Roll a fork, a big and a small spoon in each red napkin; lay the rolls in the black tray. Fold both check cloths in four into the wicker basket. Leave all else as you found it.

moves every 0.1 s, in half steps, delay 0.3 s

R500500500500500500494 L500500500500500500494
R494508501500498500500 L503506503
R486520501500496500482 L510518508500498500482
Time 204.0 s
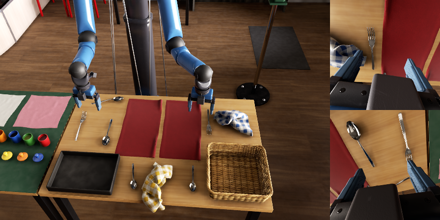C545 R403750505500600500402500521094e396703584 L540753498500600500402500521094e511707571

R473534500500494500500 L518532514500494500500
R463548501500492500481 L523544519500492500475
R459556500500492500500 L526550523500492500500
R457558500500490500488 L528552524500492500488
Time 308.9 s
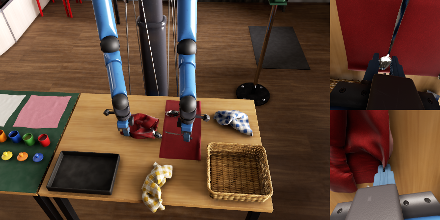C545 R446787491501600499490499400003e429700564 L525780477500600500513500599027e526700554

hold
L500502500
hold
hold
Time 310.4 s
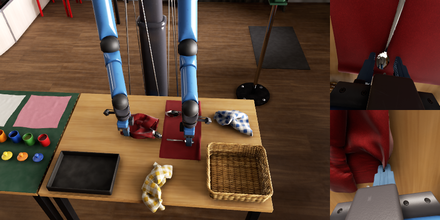C545 R446787491501600499490499400003e429700564 L526786477500600500510500600042e526699552

hold
L500484498500500500503
L498466499500500500506
L486452503500508500500
L471450509500516500508
L455468511502524500500
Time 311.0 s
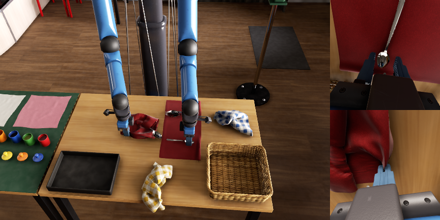C545 R446787491501600499490499400003e429700564 L525782477500600500510500600042e526700553

L444488514502530500500
L442496514500532500500
L442500516500532500503
L442500516500532500500
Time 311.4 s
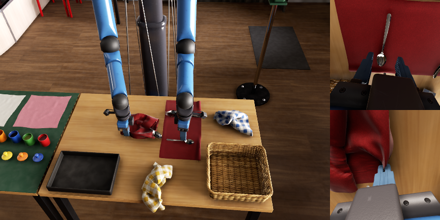C545 R446787491500600499490499400003e429700564 L516775479500600500527500596050e523702558

L442498514500532502500
L442498514500530502500
L442498514500530500504
L442498514500532500500
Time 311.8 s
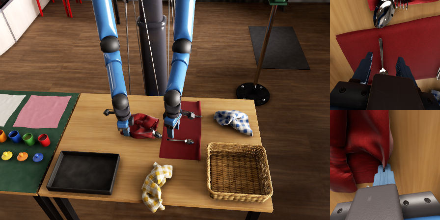C545 R446787491501600499490499400003e429700564 L505775483501600500547500588053e520703560

L442500514500532500500
L449504512500528500500
L459508510500522500500
L477514506500512502500
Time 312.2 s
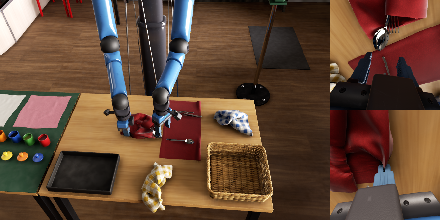C545 R446787491501600499490499400003e429700564 L490774487501600500570500572057e515704562

L492518502
L498512500
L500504498500500500500
hold
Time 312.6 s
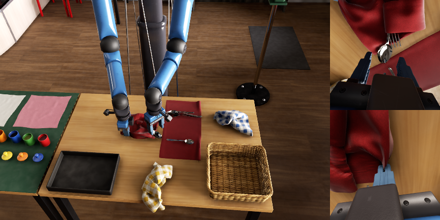C545 R446787491501600499490499400003e429700564 L485777488500600500577500564057e513703562

L500500500
hold
hold
hold
hold
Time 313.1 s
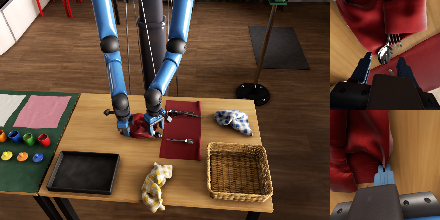C545 R446787491501600499490499400003e429700564 L485778488500600500577500564057e512703562

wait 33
L500510500500498500500
L502522500500496500500
L501530498500496500500
L502532500500494500497
L502526501
L502518500500498500500
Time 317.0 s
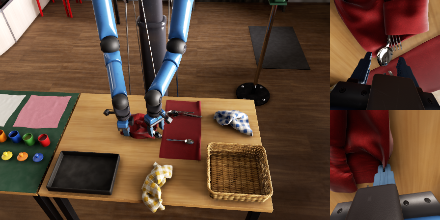C545 R446787491501600499490499400003e429700564 L485780488500600500576500565057e512703561

L500508498500498500500
hold
L500500500
L500500500500500500460
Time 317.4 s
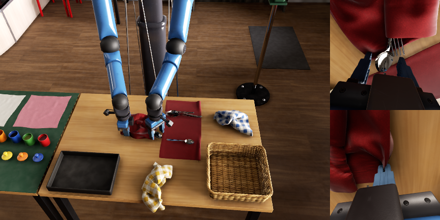C545 R446787491501600499490499400003e429700564 L485786488500600500574500568057e512702559

L500500500500500500460
L500500500500500500460
hold
hold
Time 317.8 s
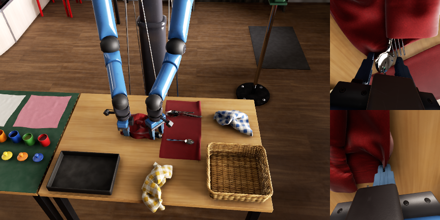C545 R446787491501600499490499400003e429700564 L485786488500600500573500568036e512702559

R499506502
hold
hold
L508504490500498502500
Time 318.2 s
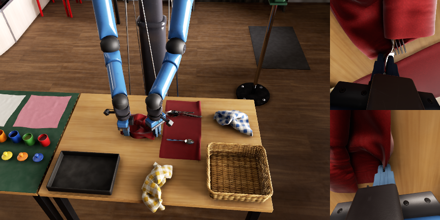C545 R446787492500600499491499400003e429700564 L485785488501600500573500568009e512702559

L518496481500496502500
L532488472498492500500
L543478465498488500500
L552472467498480500500
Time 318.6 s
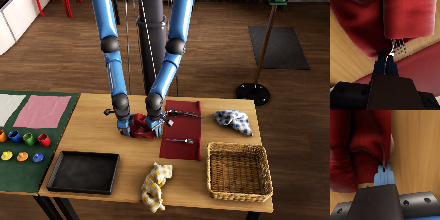C545 R446787492501600499490499400003e429700564 L486784488501600501573499568008e512701558

L556474476500474500500
L557478482500472500500
L560482484500472500500
L562486493500472500500
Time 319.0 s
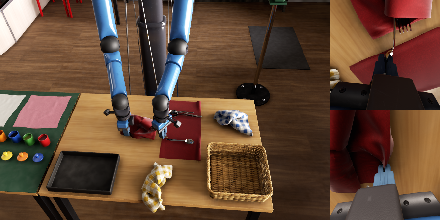C545 R446787491501600500490500400003e429700564 L496780480500600500564500577007e516700555

L563488505500472500500
L561492514498472500500
L558496519494474501500
L548500519484478502500
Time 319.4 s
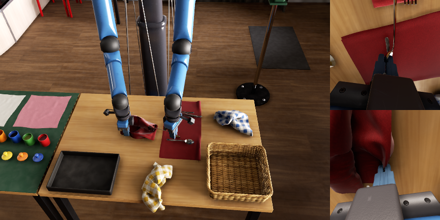C545 R446787491501600500490500400003e429700564 L510776478500600500545500589007e521702556

L535504518476482504500
L527506516472486505500
L522506513470488505500
L520506514468490506500
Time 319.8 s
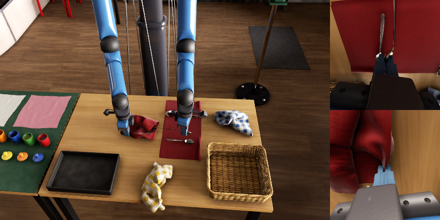C545 R446787491501600500490500400003e429700564 L522775482498600491528509596007e526707568

L518506514468490506500
L518506514468490506500
L518506514468492506500
L517510512470492503500
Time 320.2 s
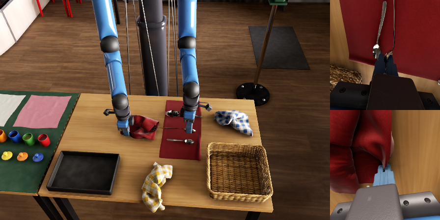C545 R446787491501600499490500400003e429700564 L527776485495595468518532593007e527711585

L515516511470492503500
L508526508472494505500
L504530507476498504500
L503526503482500500500
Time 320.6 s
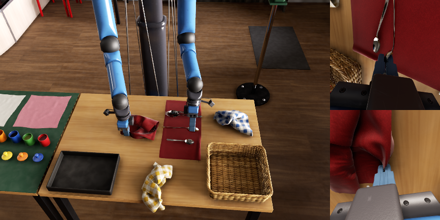C545 R446787491501600499490499400003e429700564 L531778488495584446510554584007e526712598

L500520502490500500500
R499506502 L499522506498500500500
hold
hold
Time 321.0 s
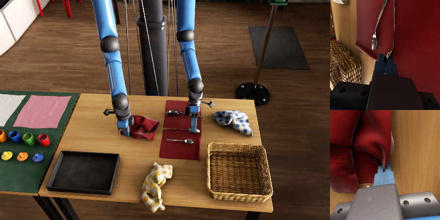C545 R446787491501600499490499400003e429700564 L532782489494574433507567574007e526711602

hold
L499516504
L499512504506500501512
L499512502
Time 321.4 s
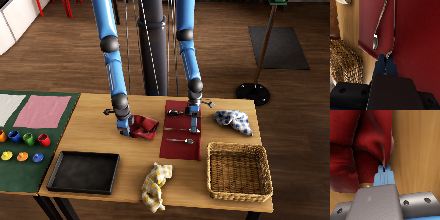C545 R446787492501600499490499400003e429700564 L532782489494571430507570571007e525711603

hold
hold
L499498496502500500505
hold
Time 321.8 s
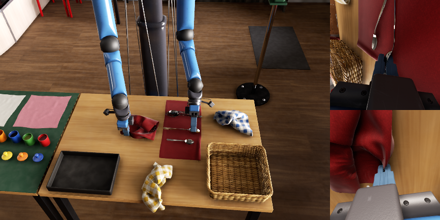C545 R446787492501600499490499400003e429700564 L532782490494572431507569572009e525711604

L500496500
hold
hold
hold
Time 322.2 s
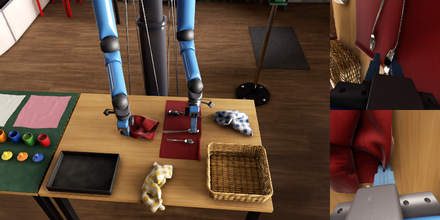C545 R446787492501600499491500400003e429700564 L532783490494573432507568573024e525711603

L501486506498502500503
L499470515498502500507
L486462520508500500500
L474460521518500498510
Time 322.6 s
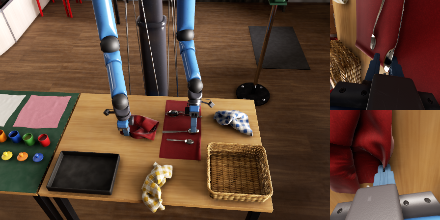C545 R446787492501600499490500400003e429700564 L532783490494573432507568573024e525711604

L466472514526500498500
L461486509531500499503
L460490505531500499500
L460490505531500499503
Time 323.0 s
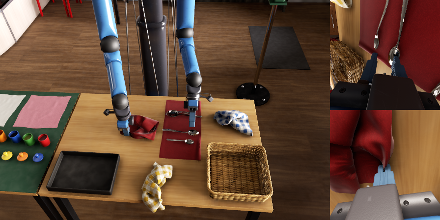C545 R446787492501600499490499400003e429700564 L528774494494579439508562578034e526711608

L460490505533500498500
L458490506533500498503
L452492505533502498500
L444496505531502499500
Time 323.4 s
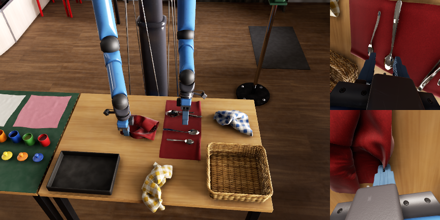C545 R446787492500600499490500400003e429700564 L519772496496591459509542591040e526712598

L433502506526500498500
L427508505522500499503
L427512503518500500500
L428514501516500500500
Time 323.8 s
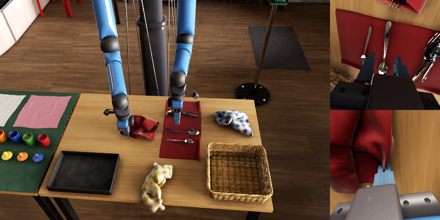C545 R446787492500600499490500400003e429700564 L508770498498598481510519598043e524711586

L435512501512500499500
L447508500510500500500
L461506501508500500500
L473504500506500501500
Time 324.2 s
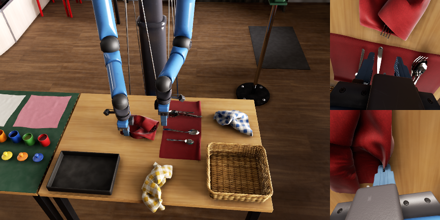C545 R446787492501600499490499400003e429700564 L494773499499600493510507599046e520709578

L488502501
hold
hold
L500500498
